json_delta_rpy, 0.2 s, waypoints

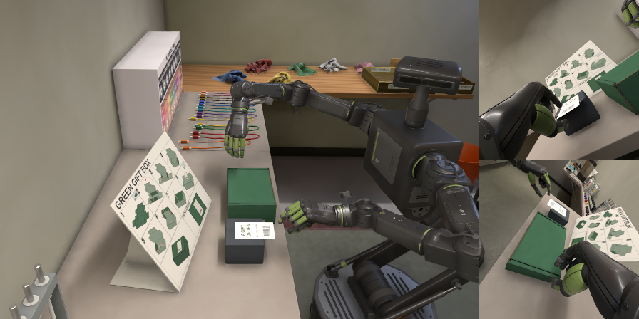R 570 -158 143, -2 -1 -100, 31 95 -1, 24, tips 15 28 124, 21 66 126, 4 67 125, -13 67 122, -27 69 109. L 494 217 95, 74 -10 -67, -66 10 -75, 16, tips 15 -25 125, 15 -68 125, 6 -43 74, -10 -40 66, -22 -39 60. Base. Camera 779 1074 804, -14 -86 -49, -99 15 2

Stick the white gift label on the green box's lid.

{"right": {"position": {"x": 6.6, "y": -11.3, "z": -0.3}, "rotation": {"roll": 0.2, "pitch": -0.7, "yaw": 6.2}, "thumb": {"thumb_x": 0.1, "thumb_y": -0.2, "thumb_z": 0.0}, "index": {"index_x": 0.0, "index_y": 0.2, "index_z": -0.7}, "middle": {"middle_x": 0.0, "middle_y": -0.1, "middle_z": 0.0}, "ring": {"ring_x": 0.0, "ring_y": -0.1, "ring_z": 0.0}, "little": {"little_x": 0.1, "little_y": -0.2, "little_z": 0.0}}, "left": {"position": {"x": 5.5, "y": -1.7, "z": -14.2}, "rotation": {"roll": -1.0, "pitch": -6.9, "yaw": 0.1}, "grip": 0.16, "thumb": {"thumb_x": 0.1, "thumb_y": -0.1, "thumb_z": -0.5}, "index": {"index_x": -0.3, "index_y": -0.3, "index_z": 0.0}, "middle": {"middle_x": -0.1, "middle_y": 0.0, "middle_z": 0.1}, "ring": {"ring_x": 0.1, "ring_y": 0.0, "ring_z": -0.5}, "little": {"little_x": 0.3, "little_y": -0.1, "little_z": -0.5}}, "base": {"forward": 0.1, "left": -0.1, "turn_left": 0.0}}
